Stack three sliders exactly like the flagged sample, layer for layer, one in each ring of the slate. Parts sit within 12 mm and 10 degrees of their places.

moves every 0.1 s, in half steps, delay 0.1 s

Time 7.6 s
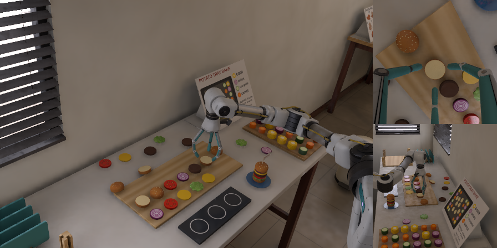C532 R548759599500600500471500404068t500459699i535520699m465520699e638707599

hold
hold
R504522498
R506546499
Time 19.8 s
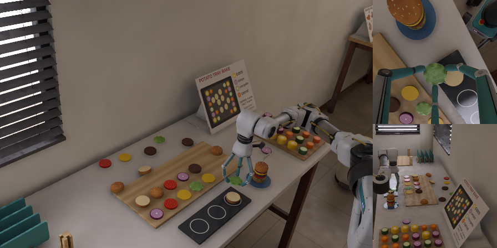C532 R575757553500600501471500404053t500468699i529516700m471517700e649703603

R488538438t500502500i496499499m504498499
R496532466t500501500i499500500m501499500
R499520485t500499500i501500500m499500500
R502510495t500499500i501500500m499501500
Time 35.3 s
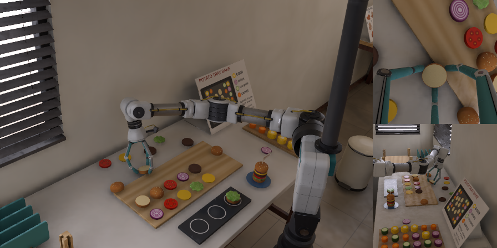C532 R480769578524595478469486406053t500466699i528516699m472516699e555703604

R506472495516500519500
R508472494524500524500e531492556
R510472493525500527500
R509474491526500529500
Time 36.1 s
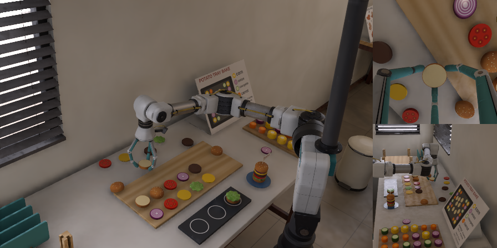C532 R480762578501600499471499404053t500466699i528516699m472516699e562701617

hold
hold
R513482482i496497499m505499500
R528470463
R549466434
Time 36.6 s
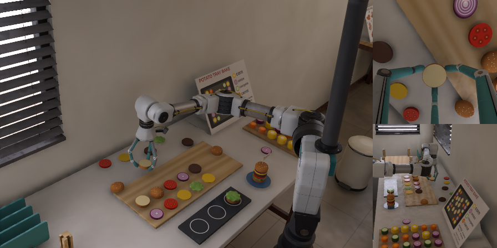C532 R480762578500600499471499404052t500466699i528516699m472516699e563700618

R568472410
R580482393
R587488385502500499500i495498499m504497499e497506495
R589492384e493500490
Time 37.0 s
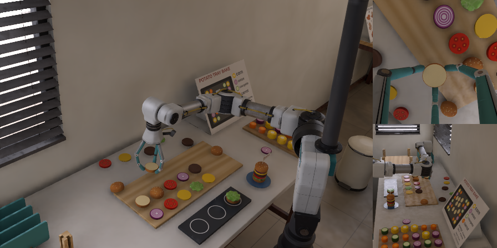C532 R489758566500600500471500404052t500467699i528516699m473517699e563700618

R590496383e490478489
R589498384e487476484
R589500384e483484475
R590504383e480498465
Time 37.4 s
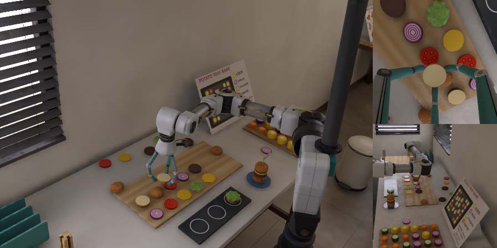C532 R502757548499600501471500404052t500467699i528516699m472516699e562698617

R590504382
R590506382
R589508384
R589512384
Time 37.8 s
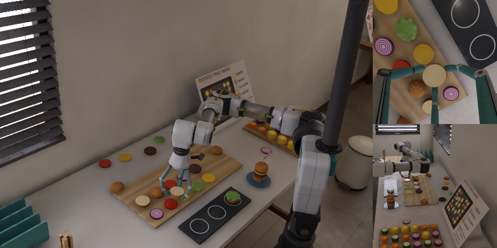C532 R516758530500600501471500404052t500467699i528516699m472516699e558698610

R587516385
R582524392
R572532404
R554540429
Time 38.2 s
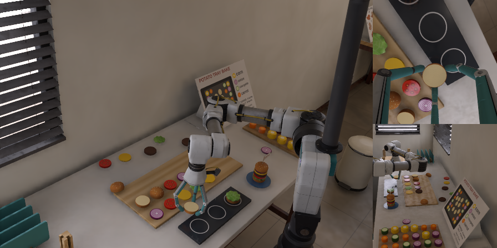C532 R529760512500600501471501404052t500467699i528516699m472516699e553700599

R537542454t500502500i496498499m503498499
R521534476t500501500i499499500m501499500
R510524488t500499500i501500500m499500500
Rt500499500i501501500m499501500
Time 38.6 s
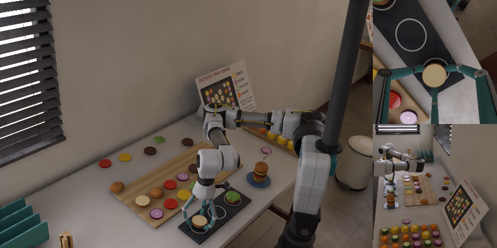C532 R536767503500600500471501404053t500466699i528516699m472516699e551705592

Rt500498500i502501500m498501500
Rt500497500i502501500m498502500
Rt500494500i506503500m495503500
Rt500496500i505503500m495503500
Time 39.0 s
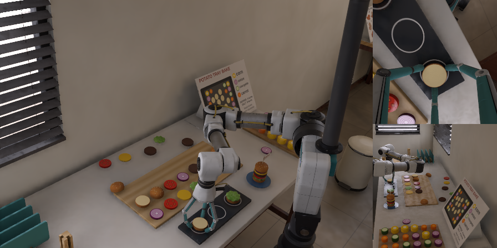C532 R537768502500600500471500404057t500464699i530517700m470517700e551706592

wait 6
R501500497
hold
hold
R497472499
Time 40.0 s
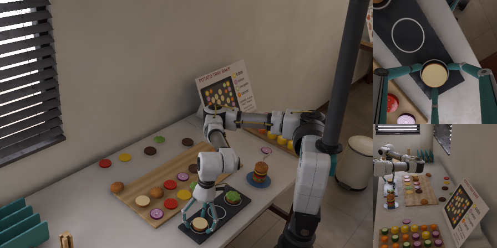C532 R537768503500600500471500404067t500460699i535520699m465520699e551706592

R488444504
R461420516500496500500
R432418530500490500500e498426519
R403436543500488500500e502420526
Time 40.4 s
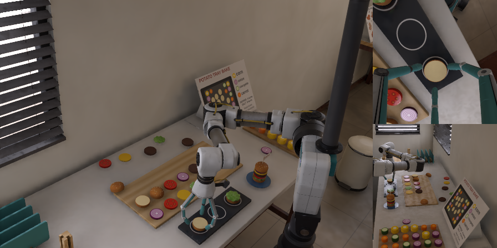C532 R535762503500600500471500404067t500460699i535520699m465520699e551702593

R383458552500486500500e504436525
R372482557500486500500e504468516
R368500559501486502500e502492508
R365512561501486502500e500502500
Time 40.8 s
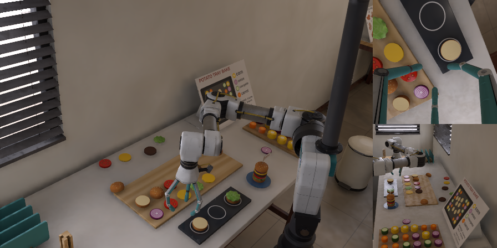C532 R518754511501600500478500402067t500460699i535520699m465520699e551692596

R368518562501486502500
R370520558501486502500
R380522555501486502500
R398524546501488502500
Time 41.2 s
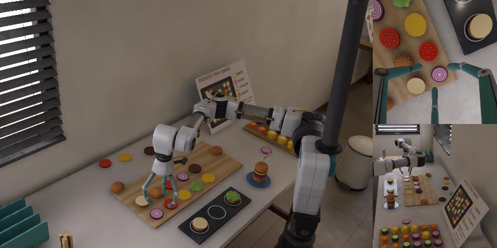C532 R497757521501600500486500401067t500460699i535520699m465520699e551692595

R422526536501490502500
R452518520
R476510510
hold
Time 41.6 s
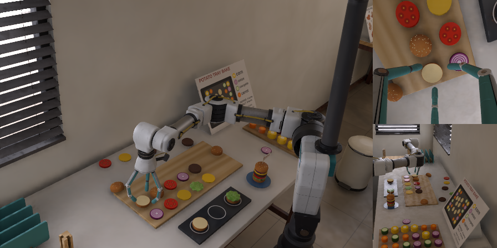C532 R483761527501600500492500400067t500460699i535520699m465520699e549694590

hold
hold
R503498496501500502500
hold
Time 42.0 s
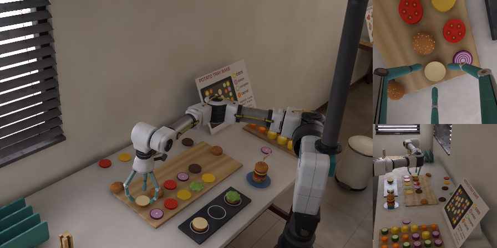C532 R481761528501600500492500400067t500460699i535520699m465520699e549694590

hold
R502518499
R502536499
R504544498e503520501
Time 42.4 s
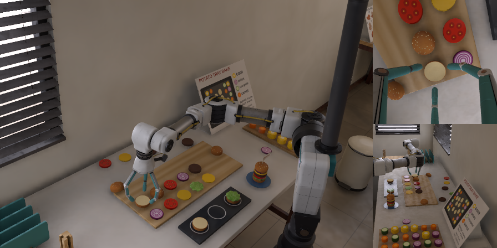C532 R481762528500600500492500400067t500460699i535520699m465520699e549694590

R501536497t500502500i497499500m502499500
Rt500508500i493496500m507496500
Rt500502500i499500500m501499500
Rt500504499i494497499m506497499
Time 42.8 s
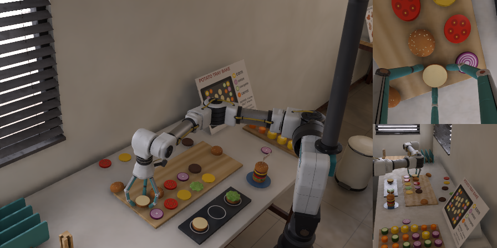C532 R481768528500600500492500400058t500465699i530518700m469518700e549697590

R501498497t500502500i498499500m502499500
R503490496t500504500i496497500m504498500
R503480496t500501500
R503464496t500502500i495497499m505497499
R502454499
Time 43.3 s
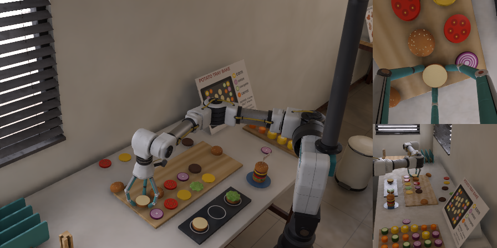C532 R481767528500600500492500400055t500466699i529517700m471517700e549697590

R502460499
Rt500503499
hold
hold
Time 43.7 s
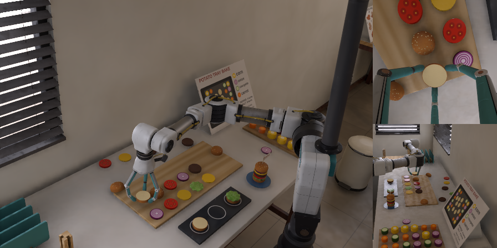C532 R481762528500600500492500400054t500466699i529516699m471516699e549694590

hold
R521484496
R545472495
R581470492
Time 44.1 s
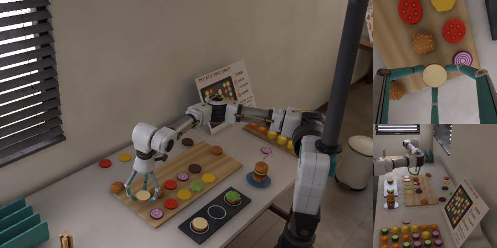C532 R482761528500600500492500400054t500466699i529516699m471516699e549694591

R612478489e524496564
R631490488e527502569
R642498487e528506567
R646504485499500498500e526510559
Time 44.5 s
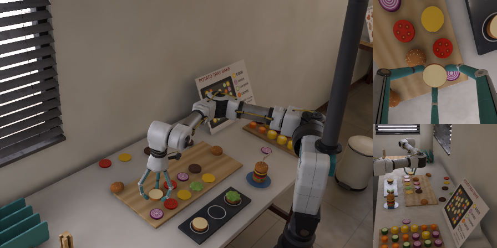C532 R496758527499600500492500400054t500466699i529516699m471516699e552693600

R646508485
R646512485
R646514485
R645516488
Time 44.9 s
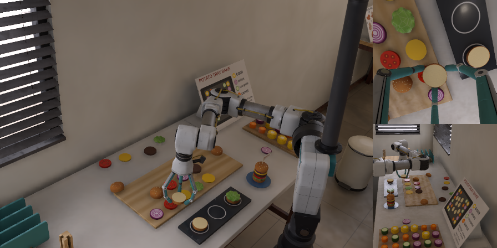C532 R519759525499600500492500400053t500466699i528516699m471516699e556694608

R644518486
R636522488
R622526488
R594532490
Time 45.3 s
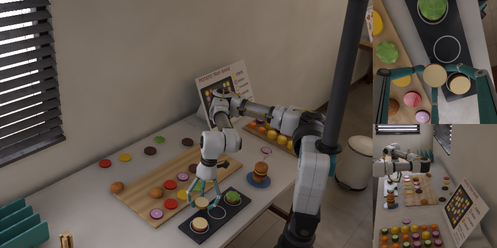C532 R541762523499600500492500400053t500466699i528516699m471516699e559697612

R566534493t500502500i497499499m503498499
R537528494t500501500i499500500m501499500
R519520497t500499500i501500500m499500500
Rt500499500i501501500m499501500
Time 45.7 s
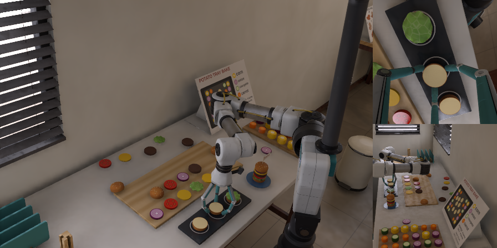C532 R554767522499600500492500400054t500466699i528516699m471516699e559701613

Rt500498500i502501500m498501500
R501500497t500497500i502501500m498502500
Rt500495500i505503500m495503500
hold
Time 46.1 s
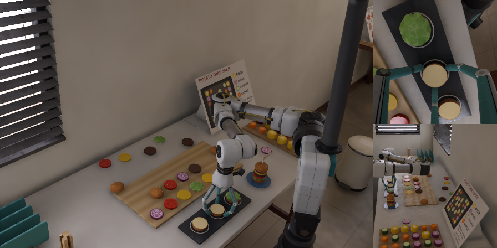C532 R555768522500600500492500400058t500464699i530518699m469517699e560702613

hold
hold
hold
R500476500
R497450504
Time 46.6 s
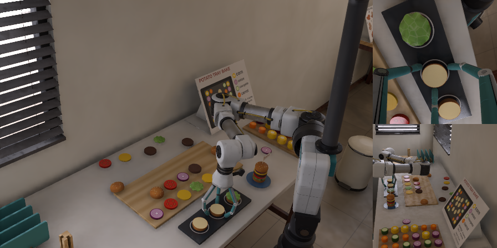C532 R555768522500600500492500400067t500460699i535520699m465520699e560702613

R489424522
R479416542
R463434569
R452460590
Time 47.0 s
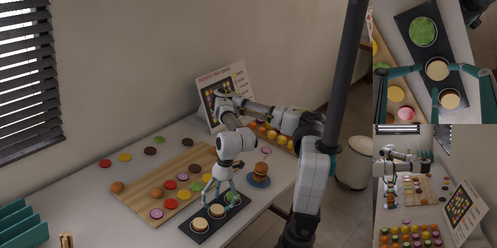C532 R553759525500600500492500400067t500460699i535520699m465520699e561696615

R444490605e568494584
R442508609
R442520606
R448528599
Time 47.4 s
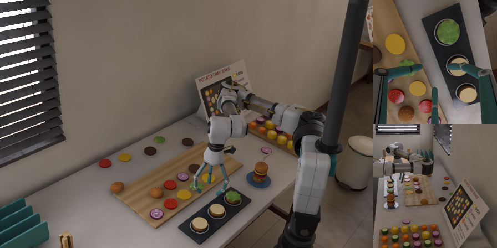C532 R545755540500600499492499400067t500460699i535520699m465520699e570694627

R456530581
R467530562
R481522537
hold
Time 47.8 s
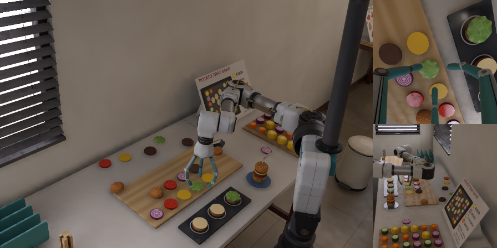C532 R537760554500600499492499400067t500460699i535520699m465520699e578697635

hold
hold
hold
R503518496
R503536496
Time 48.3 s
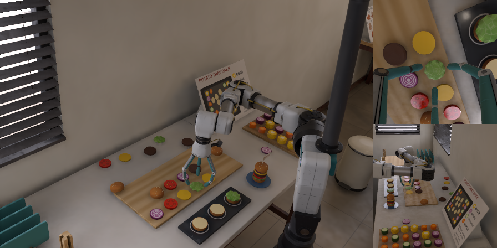C532 R536762557500600500492500400067t500460699i535520699m465520699e580698637

R503544496
R502538499t500502500i498499500m502499500
Rt500508500i493496500m507496500
Rt500511500i490494500m510494500
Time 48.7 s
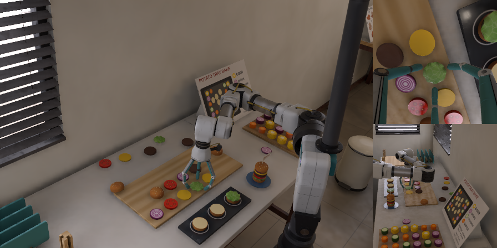C532 R536767557500600500492500400066t500461699i534520699m465520699e580701636

Rt500502500i496498500m504498500
Rt500501500i496498499m504498499
R501502497
R501500497t500503499i495497499m505497499
R503492496
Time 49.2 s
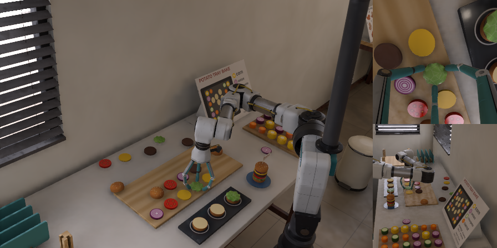C532 R536769557500600500492500400054t500467699i529517699m471517699e580702637

R503484496t500503500
R504466498
R501452497
R501458497
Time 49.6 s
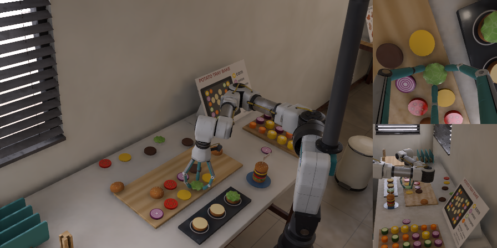C532 R536766557500600500492500400053t500467699i529516699m471516699e580701637

hold
hold
hold
hold
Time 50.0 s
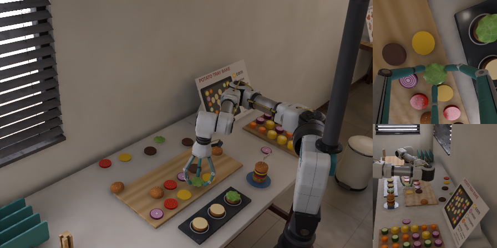C532 R536762557500600500492500400053t500467699i529516699m471516699e580698637

R512494476
R527492452
R544488419e459492465
R555486397
R564486384
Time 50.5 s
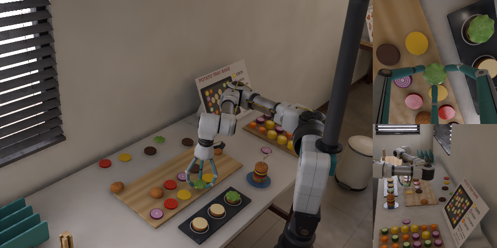C532 R539761551500600500492500400053t500467699i529516699m471516699e577698634

R568488379
R565494383
R558504395
R544518419
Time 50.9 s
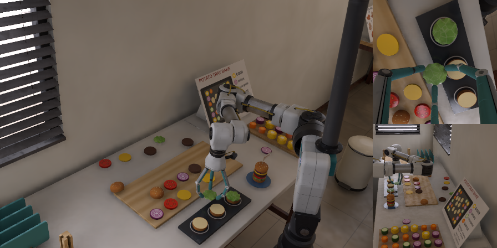C532 R549759533500600500492500400053t500467699i529516699m471516699e565697622

R531528446i496499500m503499500
R518526470t500501500i499500500m501500500
R509518486t500499500i501500500m499500500
R503510494t500498500i501500500m499500500
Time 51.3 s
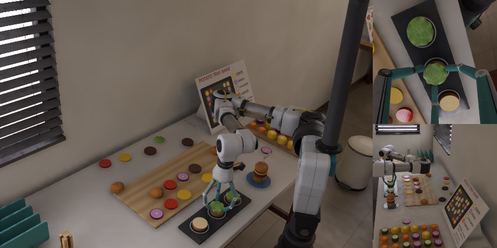C532 R555763522500600500492500400054t500468699i529517699m471517699e560699613

Rt500497500i502501500m498501500
Rt500497500i502501500
Rt500495500i504502500m496502500
Ri503502500m497502500
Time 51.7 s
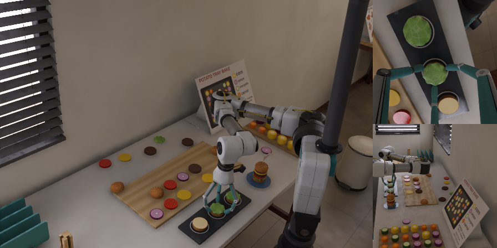C532 R555764522500600500492500400059t500464699i531518699m469517699e560700613

Rm498502500
hold
hold
R498472505
R491446518
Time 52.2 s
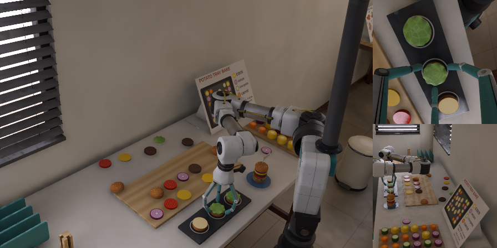C532 R555764522500600500492500400065t500461699i534519699m466520699e560700613

R476428549
R460430579
R446446605
R438464620
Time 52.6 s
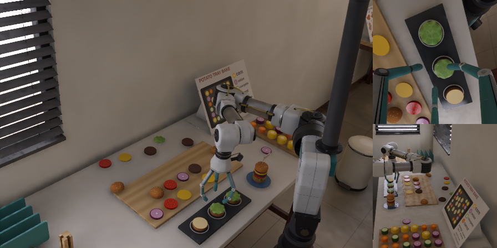C532 R551755530500600500492500400066t500461699i534519699m466520699e563695618

R435480626
R432492630
R433500632
R433504632
